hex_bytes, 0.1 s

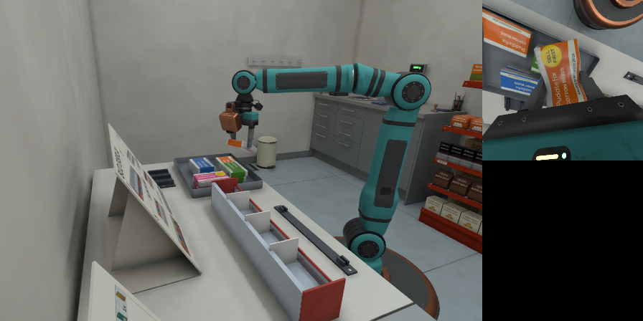R 10 300 1072, -2 100 -3, 84 1 -54, 62. Base. Camera 455, 1 33 94, 100 -3 0

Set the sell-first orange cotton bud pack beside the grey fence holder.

7C287D7FA80E78F8DB6FA800800800
